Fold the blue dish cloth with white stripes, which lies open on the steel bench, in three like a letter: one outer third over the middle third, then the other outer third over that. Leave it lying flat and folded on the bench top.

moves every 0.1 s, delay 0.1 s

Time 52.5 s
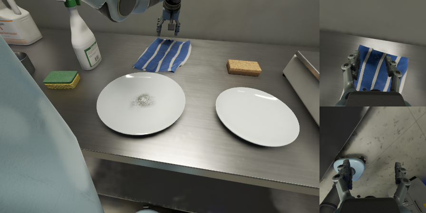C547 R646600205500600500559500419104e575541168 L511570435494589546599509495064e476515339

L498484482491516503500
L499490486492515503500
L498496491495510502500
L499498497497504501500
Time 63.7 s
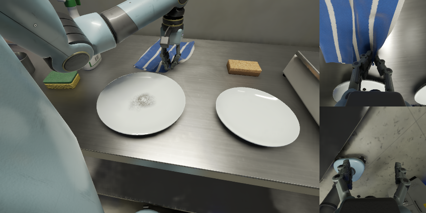C547 R646600205500600500559500419104e575541168 L512577374501600500594499467003e451535323

L481476503497500492500
L475482505496500491500
L471490506496500490500
L469499507496500489500
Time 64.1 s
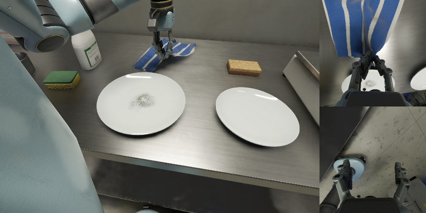C547 R646600205500600500559500419104e575541168 L505568375510599497594490467003e437525330

L468507508496500489500
L470514509496500489500
L474518510496499490500
L480520508497499492500
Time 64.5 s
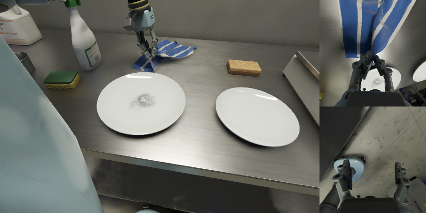C547 R646600205500600500559500419104e575541168 L494570378524597492591475468003e417508333

L486520506498500495500
L492515504500500497500
L496508502
hold
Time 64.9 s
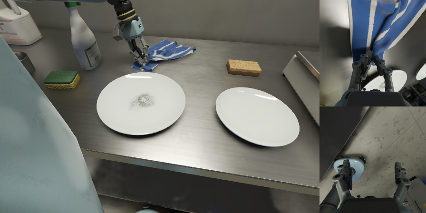C547 R646600205500600500559500419104e575541168 L488577381532594489589466469003e414506332

hold
hold
L500499499500500502514
L500499499501500505522
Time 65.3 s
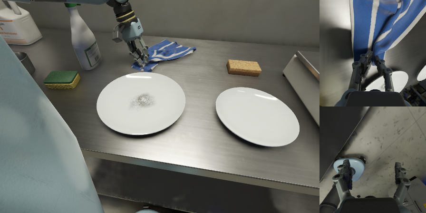C547 R646600205500600500559500419104e575541168 L487578381532594489589466469004e413506332

L500498499502500508500
L500496500503500509500
L501489500504500511500
L503483499505500513500
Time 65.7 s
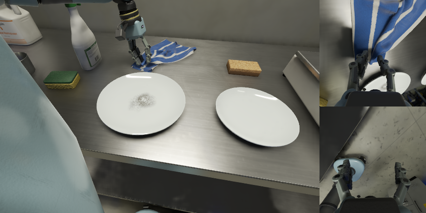C547 R646600205500600500559500419104e575541168 L487577381522597492592477469025e415508332

L509477497506501515500
L515477495505500516500
L519482493503500511500
L520489493
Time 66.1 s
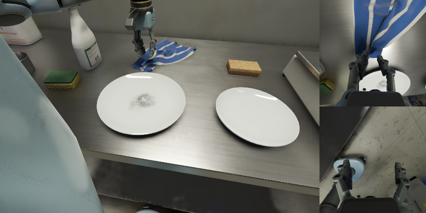C547 R646600205500600500559500419104e575541168 L491568379502600499595498468025e424515332

L512495495
L505498498
hold
hold
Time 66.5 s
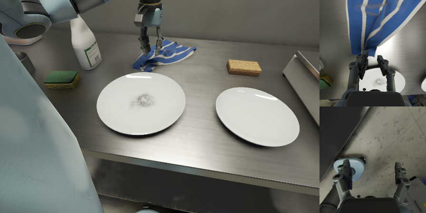C547 R646600205500600500559500419104e575541168 L495566378500600500595500467025e431521332

hold
hold
L499508498502500504483
L498516497503500509481
L499520496504500512500
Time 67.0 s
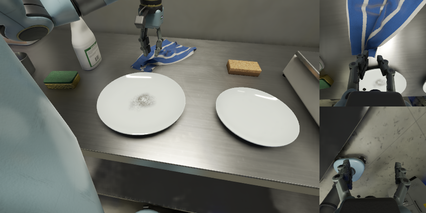C547 R646600205500600500559500419104e575541168 L495568378497600501594503467020e432522331

L499518498504500511500
L500518498503500507500
L499519499
L500519499
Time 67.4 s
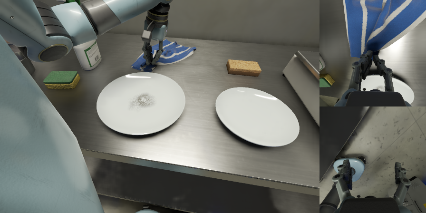C547 R646600205500600500559500419104e575541168 L495576377485599505593516468003e441531326

L499516500500500500511
L498509500
L496503501500500500522
L494501502499500498500
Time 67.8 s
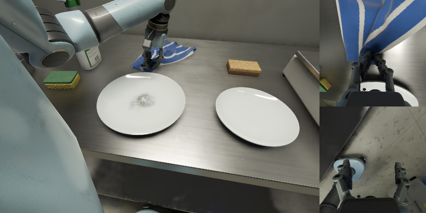C547 R646600206500600500559500419104e575541168 L494581377484599505593516468015e442533324

L493501502498500495512
L492501503498500494500
L492501502499500495513
L492500502499500497500
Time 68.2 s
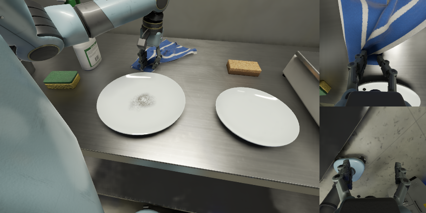C547 R646600205500600500559500419104e575541168 L492581378490599503594510467036e437530325

L493501502499500497513
L493501503
L493501502499500498513
L492500502
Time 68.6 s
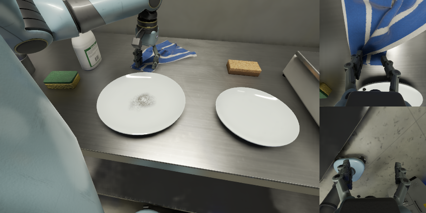C547 R646600205500600500559500419104e575541168 L489581379494600502594507467056e432527327

L493501502500500498514
L493501503
L493502502499500499500
L494503502498500497500
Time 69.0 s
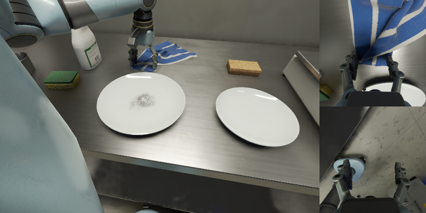C547 R646600206500600500559500419104e575541168 L487582380496600502594504467077e428524328

L495502502498500495500
L496494501
L498484501
L501477500
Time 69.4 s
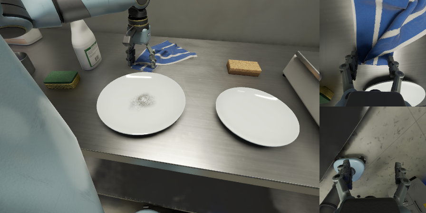C547 R646600205500600500559500419104e575541168 L485580380501600500594499467078e424520329

L503475500
L506472500
L511470501
L512475501
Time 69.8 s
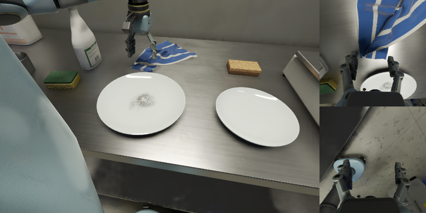C547 R646600205500600500559500419104e575541168 L487570380500600500594500467078e422515332

L512483501
L507492500
hold
hold
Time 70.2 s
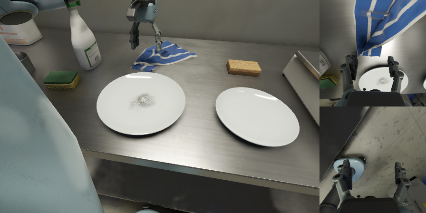C547 R646600205500600500559500419104e575541168 L491564381500600500594500467077e426515334

L500500500
hold
L503499501500504500489
L508499503500512500500
L515499505500518500479
L521500506500521500500
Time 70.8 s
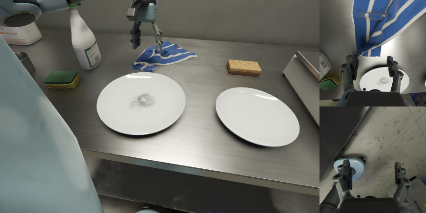C547 R646600205500600500559500419104e575541168 L492564381501600500592499461070e428517334

L525500507500521500488
L526501508500521500500
L526501508501521500487
L525502508501521500500
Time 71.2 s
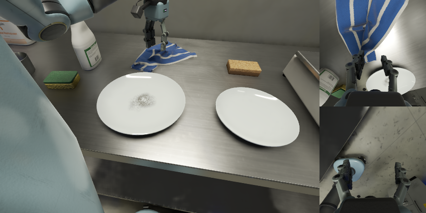C547 R646600205500600500559500419104e575541168 L501564384501600499577499436046e442524333

L525503508501521500500
L525504508500521500500
L522504507500521500500
L516504506501520500500
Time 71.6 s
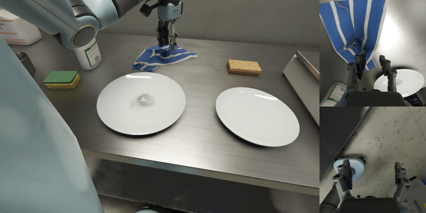C547 R646600205500600500559500419104e575541168 L511565388500600499555499417037e456526332

L509503504501516500500
L504502501
L501500500500503500500
hold
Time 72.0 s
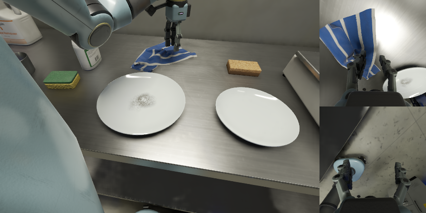C547 R646600205500600500559500419104e575541168 L516567390500600499536500407037e463527332

hold
L499516499
L499532499
L499538499
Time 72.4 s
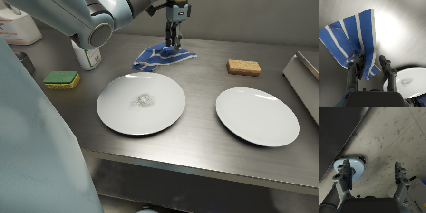C547 R646600205500600500559500419104e575541168 L516568390500600500536500407037e463527332

L500530500
L500521500
L500515500501500500491
L498508502
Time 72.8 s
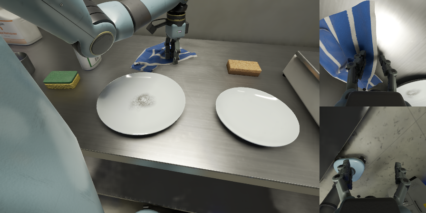C547 R646600205500600500559500419104e575541168 L516581389500600499536499407037e464530329

L498506502500500500481
L498506503
L498506504498500500490
L497506505
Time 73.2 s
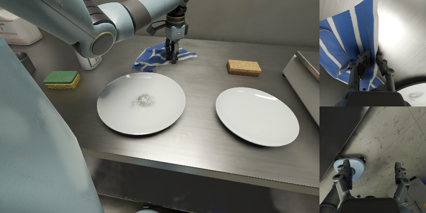C547 R646600206500600500559500419104e575541168 L516582391500600501536501407018e465530329

L497506505499500500493
L497505505500500500494
L497505504
L497506503
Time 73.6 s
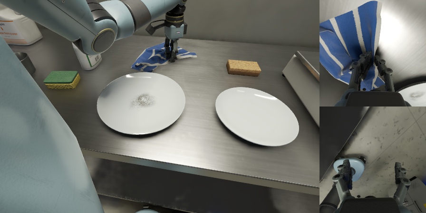C547 R646600206500600500559500419104e575541169 L515582393500600500535500406005e465529330

L497505502
L498505502
hold
hold
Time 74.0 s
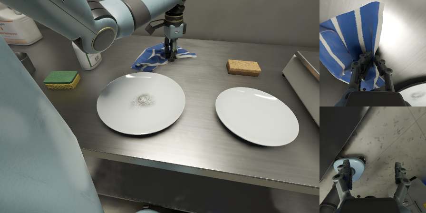C547 R646600206500600500559500419104e575541169 L515582394500600500535500407005e465528331

hold
L498491500500496500500
L497476501500491500500
L496466504500487500490
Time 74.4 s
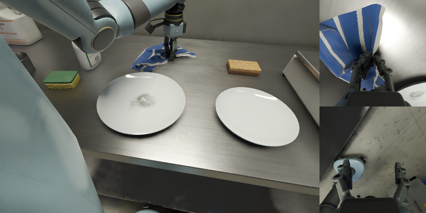C547 R646600205500600500559500419104e575541168 L514580393500600500539500408005e465528330

L494465505499484500500
L491470508499483500500
L488475512500482500500
L484482517500481500500
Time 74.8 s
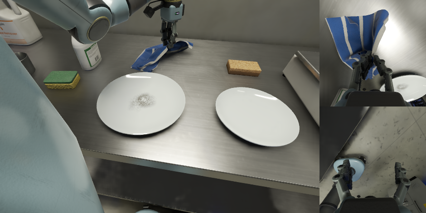C547 R646600205500600500559500419104e575541168 L511567396500600500557500418003e462524334

L482487521500480500500
L480495524499480499500
L480503525498480497500
L481511525497481495500
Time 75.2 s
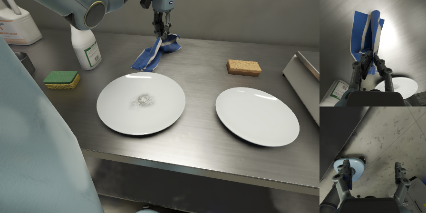C547 R646600205500600500559500419104e575541168 L504563404501600499577498437003e460519339

L482517523496482493500
L485521519495483491500
L488523514496485489500
L492523509496488489500
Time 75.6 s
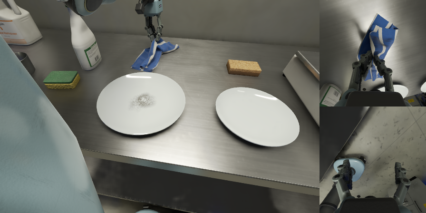C547 R646600205500600500559500419104e575541168 L498570413513599493590485458003e460513343

L495522505497491491500
L498513503499495494500
L500505501500498498500
L499500500
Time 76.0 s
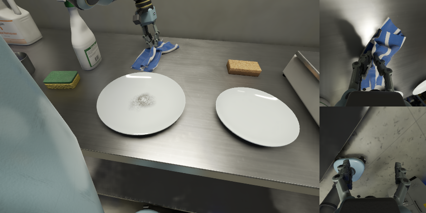C547 R646600205500600500559500419104e575541168 L496577415525597492591474469003e460510344

hold
hold
hold
L499499500501500502515
L499499500501500504525
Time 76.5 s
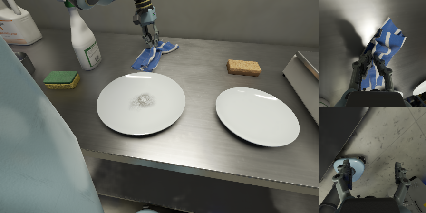C547 R646600205500600500559500419104e575541168 L496577415524597492591474469003e460510344

L499498500502500505500
L499494500502500506520
L499486499503500509500
L500476497504500511516
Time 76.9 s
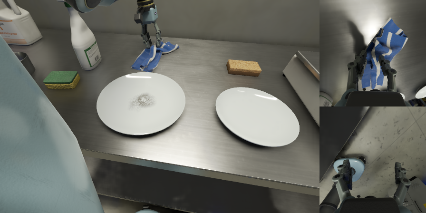C547 R646600205500600500559500419104e575541168 L495576415517598494593482468034e460511343

L502470490504500512500
L501468482504500511530
L501472470502500507500
L500480461500500503523
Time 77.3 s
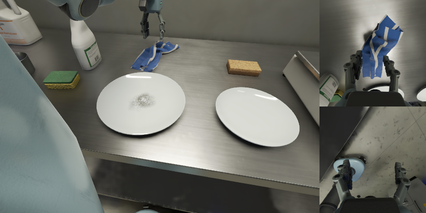C547 R646600205500600500559500419104e575541168 L496564410501600501595499468062e457515341

L498490459
L497496465
L498499479
L499500491
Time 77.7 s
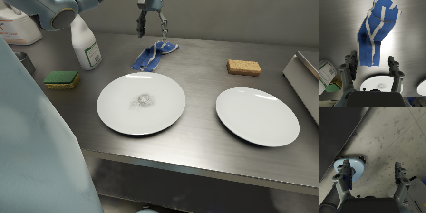C547 R646600206500600500559500419104e575541168 L496560396500600501595501468079e445519337

hold
hold
hold
L506500506505506498482
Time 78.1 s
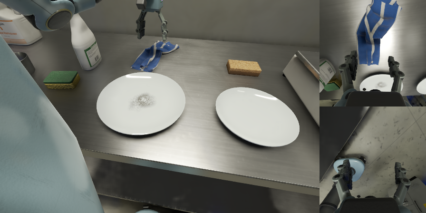C547 R646600205500600500559500419104e575541168 L495560395500600500595500468079e443519337

L513500513509511497465
L520502519511515497500
L524502522511515497460
L526504524512515496471
